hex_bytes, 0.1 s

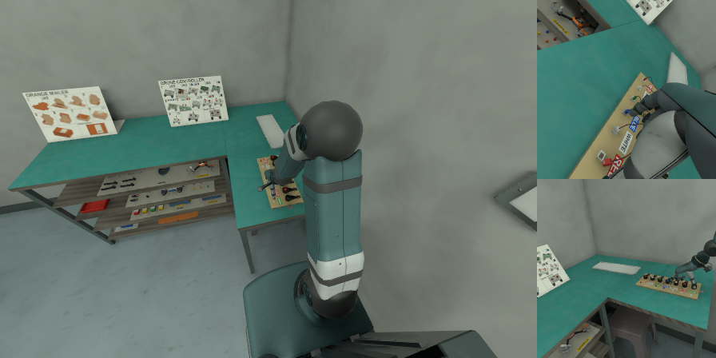R 9 678 537, 2 100 1, -27 0 96, 72, tips 15 -12 123, 15 105 123, 6 43 74. Base. Head -14 49. Camera 746, 0 75 66, 100 0 0

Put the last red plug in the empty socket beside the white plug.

80080080080080080071D8098AE80B80073A80A800800800800800800800800
